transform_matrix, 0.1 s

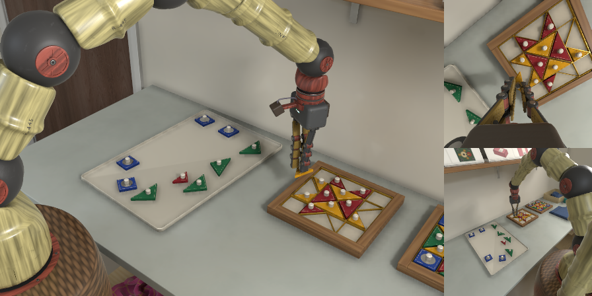R 725 -54 95, 0 0 -100, -29 -96 0, 11. Base. Camera -62 -757 832, 51 66 -56, 80 -61 1
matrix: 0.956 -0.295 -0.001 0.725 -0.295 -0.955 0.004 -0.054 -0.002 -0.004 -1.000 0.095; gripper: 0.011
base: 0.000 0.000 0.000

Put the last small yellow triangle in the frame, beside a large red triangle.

matrix: 0.894 -0.449 0.001 0.756 -0.449 -0.894 -0.004 -0.119 0.003 0.003 -1.000 0.091; gripper: 0.008
